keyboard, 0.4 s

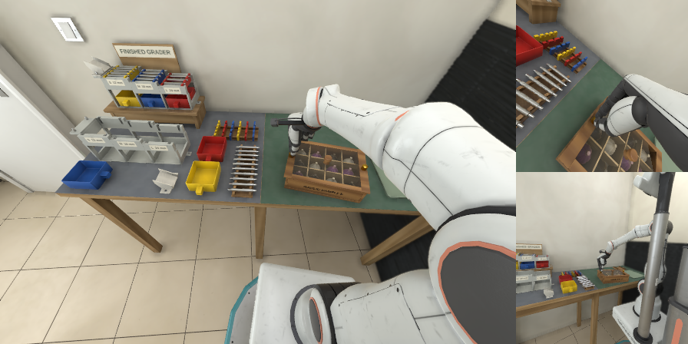R 134 506 531, 0 100 -2, -1 2 100, 0, tips 20 54 177, 24 70 177, 9 62 99, -14 58 88, -30 56 80. Base. Camera 614, 0 77 64, 100 0 0

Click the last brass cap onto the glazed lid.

> r6 index 0 1 0 ring 0 0 1
